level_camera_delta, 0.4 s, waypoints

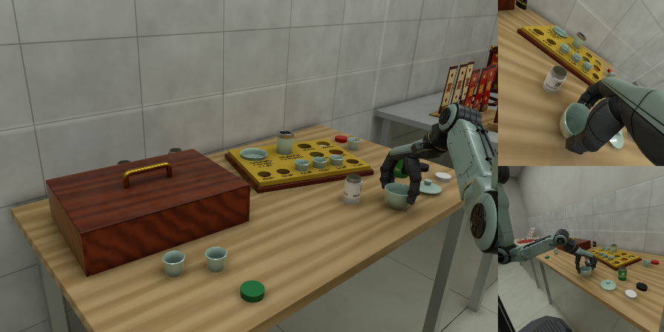R 418 506 1042, 0 100 2, -35 -2 94, 71, tips 19 9 149, 31 100 151, 8 98 150, -14 48 80. Base. Camera 555, 1 40 92, 100 -3 0

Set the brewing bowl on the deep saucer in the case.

R500500500500500500482t500512500i500494500m500495499r500500496 B500500500
